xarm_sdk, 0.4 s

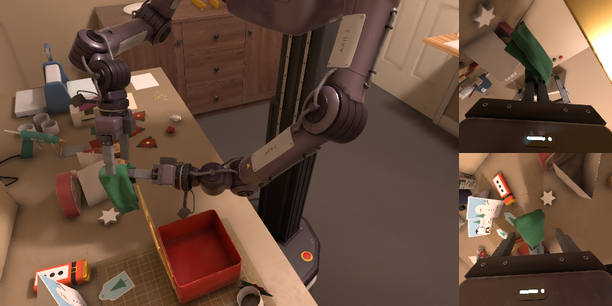R 493 -111 207, 24 20 -95, -72 -62 -32, 84. L 485 -85 181, 64 -76 0, 52 44 73, 5. Base. Camera 749 505 747, -56 -53 -64, -70 71 2
right.set_servo_cartesian([492.8, -111.0, 207.2, -161.6, -0.1, -49.4])
right.set_gripper_position(648)
left.set_servo_cartesian([484.6, -84.6, 181.1, 90.0, 43.0, 40.1])
left.set_gripper_position(41)
base.move(0.0, 0.0, 0.0)

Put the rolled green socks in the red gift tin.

right.set_servo_cartesian([500.6, -103.8, 179.9, -165.3, -0.1, -49.5])
left.set_servo_cartesian([483.6, -85.2, 182.1, 90.4, 26.2, 40.7])
left.set_gripper_position(11)
